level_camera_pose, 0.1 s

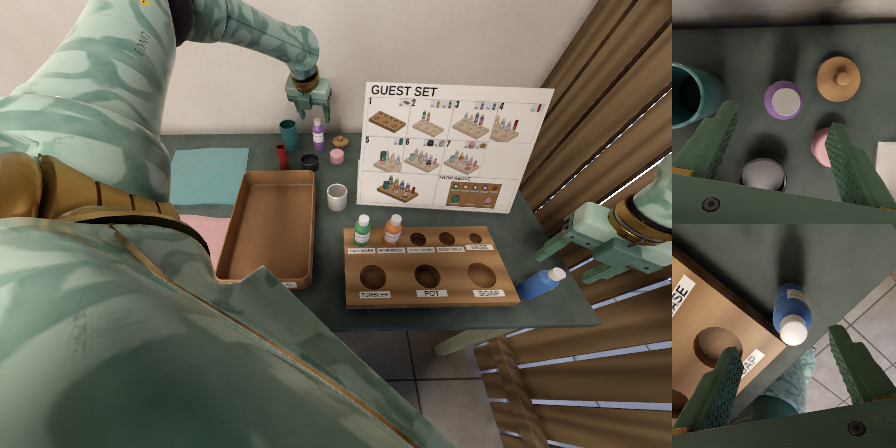R 414 397 190, -1 100 0, 83 0 -56, 65. L -63 401 678, 9 94 34, 97 0 -25, 66. Base. Head 42 55. Camera 1350, 0 82 58, 100 0 0
R604599298499600500583500444065 L484600420509594534597500475066 B500500500 E500500

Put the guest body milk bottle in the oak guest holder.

R605600297499600500585500447065
